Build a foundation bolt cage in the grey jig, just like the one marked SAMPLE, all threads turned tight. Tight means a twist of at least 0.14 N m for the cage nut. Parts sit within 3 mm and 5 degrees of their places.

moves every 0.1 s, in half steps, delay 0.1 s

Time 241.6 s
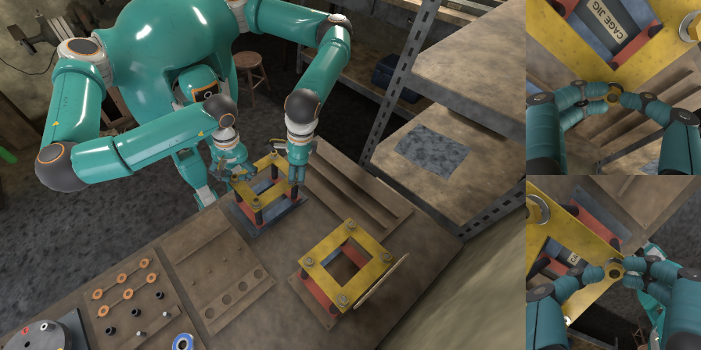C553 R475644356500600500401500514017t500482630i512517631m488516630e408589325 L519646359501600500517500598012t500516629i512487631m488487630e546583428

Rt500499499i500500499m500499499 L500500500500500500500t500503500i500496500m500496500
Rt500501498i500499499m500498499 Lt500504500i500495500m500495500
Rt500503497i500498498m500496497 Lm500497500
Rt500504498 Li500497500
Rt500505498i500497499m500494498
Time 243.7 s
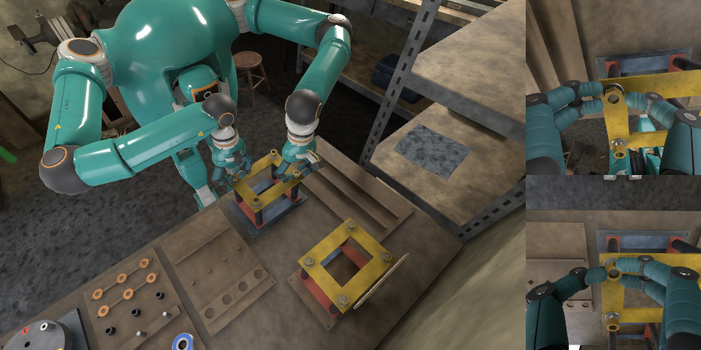C553 R475644357500600500581500558011t500485629i512511629m488515631e408591325 L519646359500600500418500443023t500521629i512480631m488481631e546583428

R502502501500608500500 L499500497499392502500
R502502501500610500500 L500500500499392502500
R503502499500610500500 L500500500500392500500
R503502499500610500500 L500500500502392501500
R503502499500610500500e502504501 L500500500499394502500
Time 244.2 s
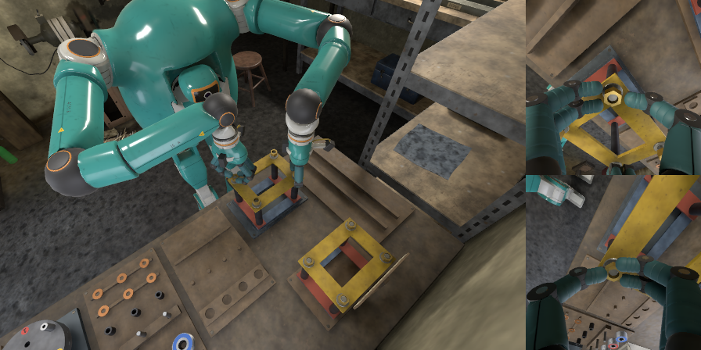C553 R476644357500600500592500460011t500484629i512511629m488515631e409594325 L519646359500600500505500400023t500521629i512480631m488481631e546584428

R503502499500608500500 L500500500499394502500
R503502499500608500500 L502500501500392500500
R501502498501610498500 L500500500500392500500
R501502498501610498500 L500500500499392502500e500494500
R501502498500608500500 L500500500499392502500
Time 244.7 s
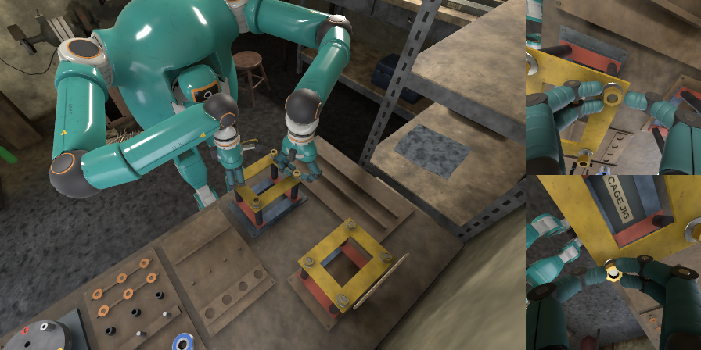C553 R476644356500600500513500401011t500485629i512510629m488515631e409596326 L519646359500600500588500452023t500521629i512480631m488481631e546584428

R501502498500608500500 L501500498500392500500
R501502498500602500500e500506500 L500502500502400501500
R500502500500564500500m500492495 L500500500499438502500
R500502500500522500500 L500500500499478502500
L502500501500496500500
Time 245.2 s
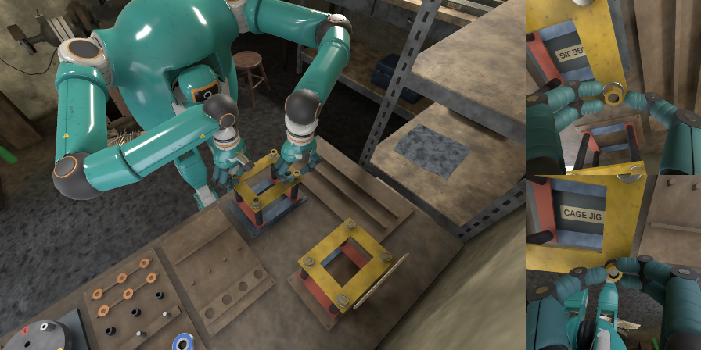C553 R476645356500600500432500427011t500485629i512510629m488515631e409598326 L519646359500600500593500536023t500521629i512480631m488481631e546583428

hold
Rt500504499i500498499m500494497 Lt500495500i500505500m500504500
Rt500501500i500499500m500498499 L501500498t500494500m500505500
Rt500499500i500501500m500501500 Li500505500m500505500
Rt500498500i500502500m500502500 Lt500497500i500505500m500504500
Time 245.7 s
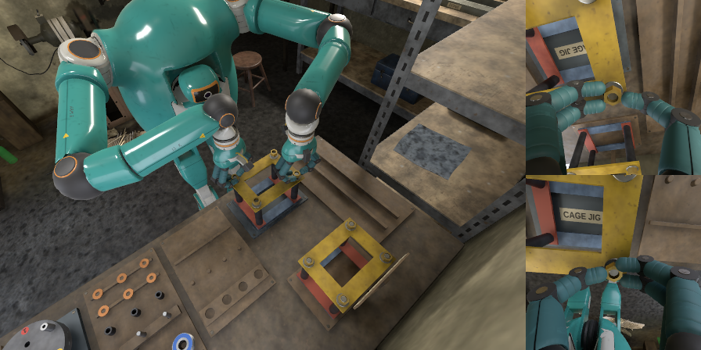C553 R476645356500600500431500428012t500484629i512511629m488515631e409598326 L519646359500600500592500538015t500517630i512484631m488485631e546583428

Rt500496500i500504500m500504500 Lt500501499i500501499m500500499
Rt500495500i500505500m500504500 Lt500499498i500502498m500501499
Rt500497500 Lt500496497i500504497m500502498
Ri500504501
Ri500504501 Lt500495498i500505498m500504499
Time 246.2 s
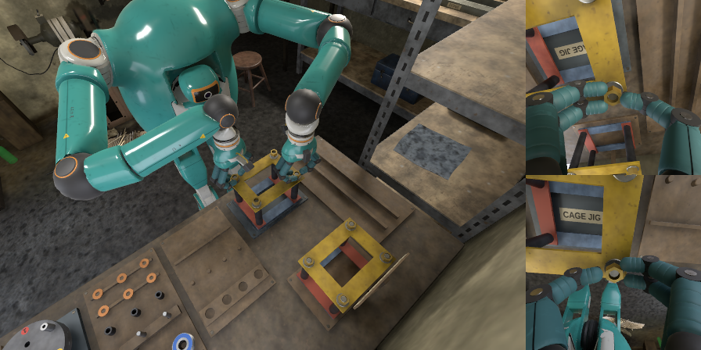C553 R476645356500600500431500428021t500479629i512516629m488520631e409598326 L519646359500600500592500538013t500516629i512486630m488487630e546583428

Ri500503501
R500500500500494500500 L500500500500508500500t500495498m500504499
R500500500500454500500 L500500500500550500500i500506498
R502500501500410500500 L500500500500592500500i500505498m500503499
R502500501500390500500 L500500500501612498500t500496498
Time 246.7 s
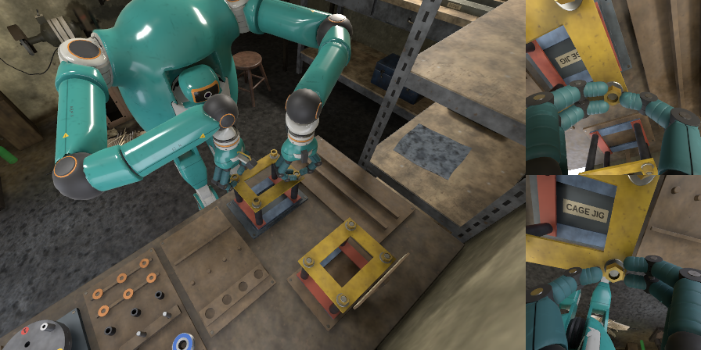C553 R476645356500600500450500413023t500479629i512519630m488520631e409598326 L519646359500600499599500513011t500515629i512486631m488488630e546583428

R499500502500386500500 L500500500501616498500
R499500502500386500500 L500500500501616498500t500495498
R499500502500386500500 L500500500500618500500i500506497m500504498
R499500502499386502500 L500500500500618500500t500494497
R499500502499386502500e501486498 L500500500500616500500i500507497m500505498
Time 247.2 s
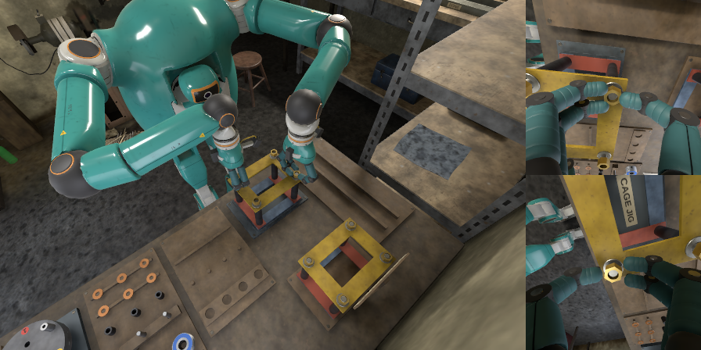C553 R476645357500600500552500415023t500479629i512519630m488520631e409596326 L519646359499600500557500418011t500515629i512486631m488488630e546584428

R500500500500386500500 L502500501499616497500
R500500500500386500500 L502500501499618497500
R498500499500386500500 L503500499500618500500
R498500499500386500500 L503500499500616500500
R498500499500386500500 L501502498500616500500
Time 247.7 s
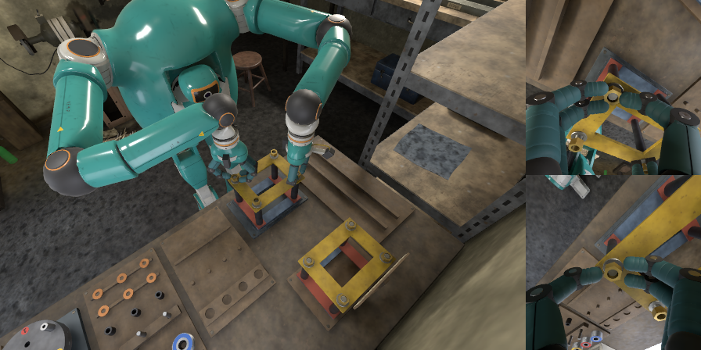C553 R475645357500600500600500506023t500479629i512519630m488520631e408593325 L519646359500600500452500412011t500515629i512486631m488488630e545584428

R500500500499386502500 L500502500500618500500
R500502500499386502500 L500500500500618500500
R500502500500386500500e498488499 L503500499498616499500
R499500497500388500500 L501500498498616499500
R499498497500388500500 L501500498501616498500
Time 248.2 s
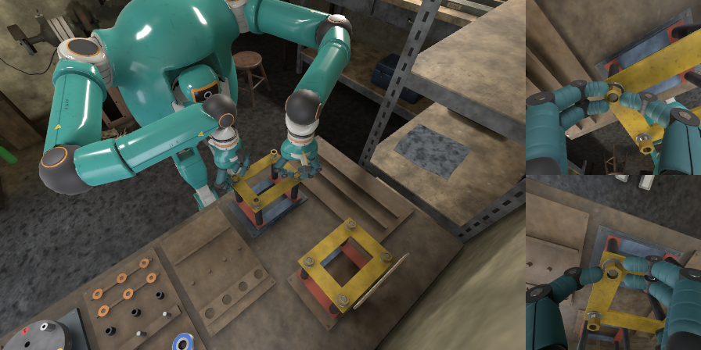C553 R475645357500600500543500590023t500479629i512519630m488520631e408591325 L519646359500600500400500503011t500515629i512487631m488488630e545584428

R501500498500386500500 L501502498501618498500
R501500498500386500500 L500500500500618500500
R501500498499386502500 L500500500500616500500
R501500498499386502500 L501500498500616500500
R501500498500386500500 L501500498500618500500t500495498i500506497
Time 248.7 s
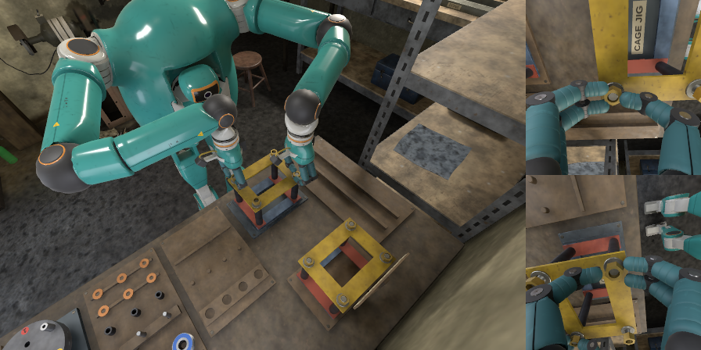C553 R475645356500600500441500581023t500479629i512519630m488520631e408590325 L519646359501600500457501590011t500515629i512487631m488488630e545583428

R501500498500394500500t500505500i500496500m500495499 L500500500501608498500t500496498i500504498m500503498
R501500498500434500500t500506500 L500500500501568498500t500499499i500501499m500501499
R502500501500476500500i500496501m500495500 Lt500501500i500499500m500499500
Rt500503500i500496500m500495500 Lt500502500i500498500m500498500
Rt500499500i500500499m500499500 Lt500503500i500496500m500496500
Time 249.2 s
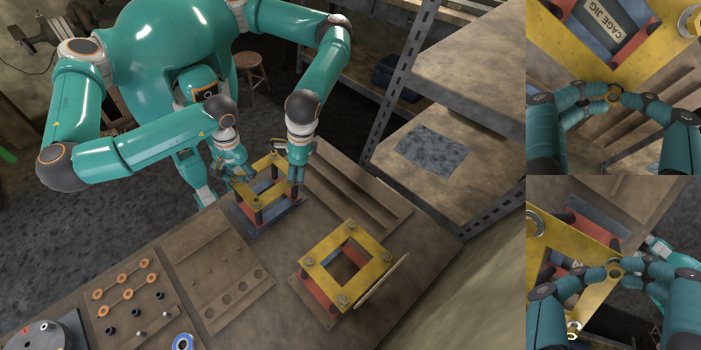C553 R476645356500600500405500531014t500484630i512515631m488516631e408589325 L519646359501600500519500598013t500517629i512486631m488488630e546583428

Rt500500498i500499499m500499498 Lt500504500i500495500m500495500
Rt500502498i500499499m500498498 Lt500504500m500494500
Rt500503498i500498499 Lt500502500
Rt500504499i500497499m500496499 Lt500499500
Ri500497499 Lt500499500
R498500499500508500500 L500502500500492500500i500500499
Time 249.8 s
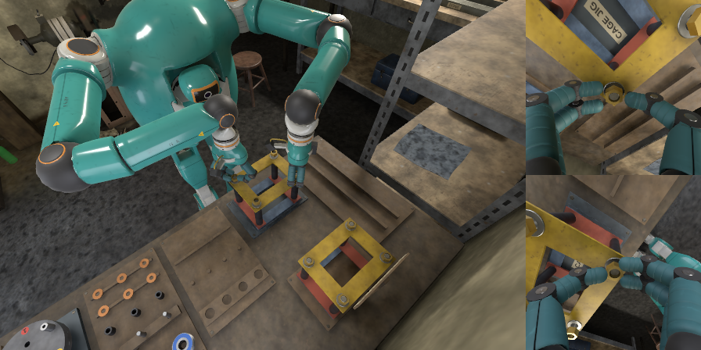C553 R476645356500600500405500531012t500485628i512514630m488515630e408589325 L519646359501600500519500598023t500521629i512481631m488481630e545583428

R498500499500548500500i500497499e498496499 L500502500500452500500
R498500499500590500500m500496498 L500500500499408502500
R500500500500610500500 L500500500499388502500
R499502502500614500500t500504498i500497499m500495498 L500500500501386503500
R499502502500614500500t500505498i500496499 L500500500500384500500
